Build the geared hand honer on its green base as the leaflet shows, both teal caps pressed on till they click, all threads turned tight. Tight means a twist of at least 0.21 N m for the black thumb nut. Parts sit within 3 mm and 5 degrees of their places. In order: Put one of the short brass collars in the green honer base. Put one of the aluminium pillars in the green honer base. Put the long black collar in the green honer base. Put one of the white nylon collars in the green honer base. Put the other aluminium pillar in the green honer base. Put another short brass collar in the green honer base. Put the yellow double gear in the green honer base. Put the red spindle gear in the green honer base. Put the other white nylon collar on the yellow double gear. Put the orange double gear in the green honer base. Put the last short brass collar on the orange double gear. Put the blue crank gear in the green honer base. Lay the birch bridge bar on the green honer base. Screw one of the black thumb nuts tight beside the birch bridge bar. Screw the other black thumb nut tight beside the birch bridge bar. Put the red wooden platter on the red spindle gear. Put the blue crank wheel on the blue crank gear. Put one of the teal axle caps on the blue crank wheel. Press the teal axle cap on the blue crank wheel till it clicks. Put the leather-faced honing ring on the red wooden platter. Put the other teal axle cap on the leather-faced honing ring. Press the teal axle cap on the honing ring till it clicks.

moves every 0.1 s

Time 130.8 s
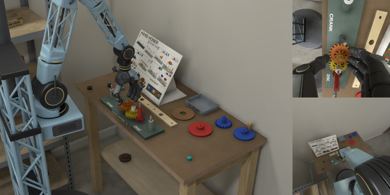C532 R474809739502600502578497562053t500454676i530532678m500531678r470532678e420642704

Rt500512500
Rt500512500r500498500
Rt500501500i500498500m500498500r500498500
Rt500503499i500497499m500497499r500497499
Rt500502500i500500499m500501500r500499500
Rt500501500i500501500m500501500
Rt500503500i500499500m500499500r500499500
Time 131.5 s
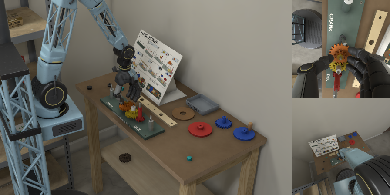C532 R474809739502600502578497562040t500465676i530529678m500529678r470528678e420642704

Rt500501500i500501500m500501500r500501500
R500499500t500501500
R500494499500499500500t500503500i500499500m500499500r500499500
R502487499500496500500t500506499i500497500m500497500r500498500
R508478498500491500500i500497500
R516473497500487500500t500499500i500501500m500501500r500502500
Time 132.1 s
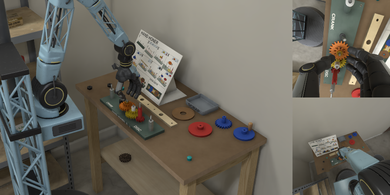C532 R476803739502600502572497569033t500470675i530527678m500527678r470527678e417641701

R530478493500485500500t500499500
R543487491500484500500t500498501
R552497489500484500500r500501500
R555502489500484500500
R555504487500484500500
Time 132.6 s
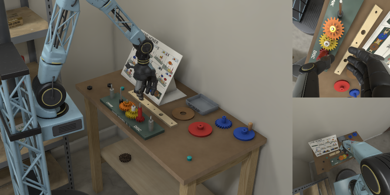C532 R499799734501600503550497587037t500468676i530529678m500529678r470530678e425643699

R557505488500484499500
R557504488500485499500
R556504488500485499500
R555504488500484499500
R555505488500484499500
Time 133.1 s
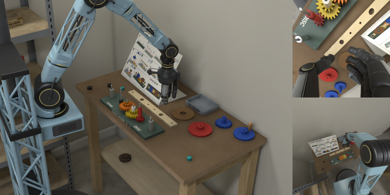C532 R528801727500600504524496597038t500468676i530529678m500529678r470530678e446651697

R556504488500485499500
R556504488500485499500
R556504488500484499500
R555504488501484499500
R556504489501484499500
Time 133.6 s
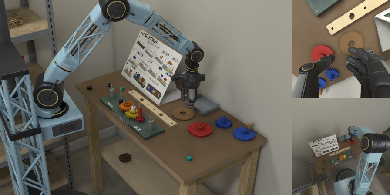C532 R557803721499600505496495600038t500468676i530529678m500529678r470530678e466663692

R556504489500485499500
R556505489500485499500
R555505488500484499500
R555504488500484499500
R553505489500485499500
